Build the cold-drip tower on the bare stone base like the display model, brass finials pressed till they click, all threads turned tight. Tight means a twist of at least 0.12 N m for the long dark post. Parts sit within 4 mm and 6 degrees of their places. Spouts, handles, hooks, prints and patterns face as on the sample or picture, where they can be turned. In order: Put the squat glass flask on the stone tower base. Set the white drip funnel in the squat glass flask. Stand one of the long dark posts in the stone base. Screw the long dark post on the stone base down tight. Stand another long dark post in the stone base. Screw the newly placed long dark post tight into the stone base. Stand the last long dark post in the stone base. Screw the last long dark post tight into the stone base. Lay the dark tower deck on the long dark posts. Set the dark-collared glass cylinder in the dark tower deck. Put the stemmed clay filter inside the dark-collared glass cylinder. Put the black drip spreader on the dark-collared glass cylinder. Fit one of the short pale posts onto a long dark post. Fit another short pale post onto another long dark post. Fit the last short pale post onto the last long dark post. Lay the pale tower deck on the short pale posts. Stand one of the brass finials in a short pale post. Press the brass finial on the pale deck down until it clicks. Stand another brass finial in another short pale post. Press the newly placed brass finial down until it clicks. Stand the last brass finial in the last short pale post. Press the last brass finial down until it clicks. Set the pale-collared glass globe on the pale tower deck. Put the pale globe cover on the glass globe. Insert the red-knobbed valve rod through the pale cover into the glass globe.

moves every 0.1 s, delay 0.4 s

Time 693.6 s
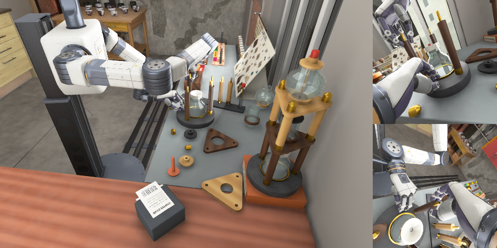C537 R508630513500600499461501592018t515530624i524562625m506563625r490540559l479540554e477585422 L496666499561577483421558480003t515461624i524444626m506444625r490460566l478461560e446648586

R501500499500541500500
R501501500500540500500r500502499
R501501500500540500500e501486509
R501500499500542500500 Lt497518503
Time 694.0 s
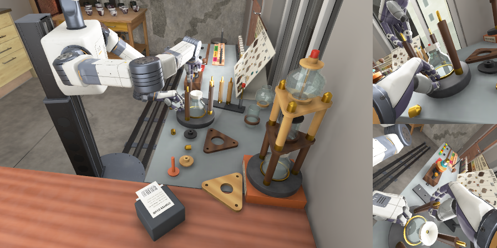C537 R508630513500600500534500594018t516530624i524563625m506563625r490541557l478541551e472573414 L496666500561577483421558480003t515461624i524444626m506444625r490460566l478461560e446648586

R501501499500548500500
R501501500500554500500
R501501500500559500500e512488548
R502501500500560500500 L500506500
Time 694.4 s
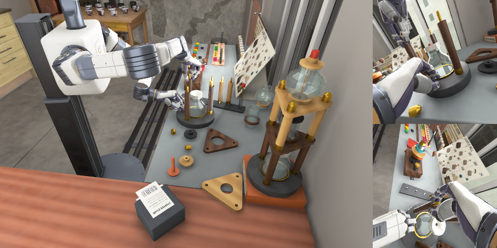C537 R508630513500600500579500561018t516530624i524563625m506563625r490543556l478541551e472566417 L496666500561577483421558480003t515461624i524444626m506444625r490460566l478461560e446648586

R501501499499560500500e509494556 Lt496519503
R501501499499559500500t500513497i499493498m500494498
R501500499500560500500t500506499i500497499m500498499e505506550 Lt496519502
R501501499500558500500t500499500i500501500m500501500e500501547
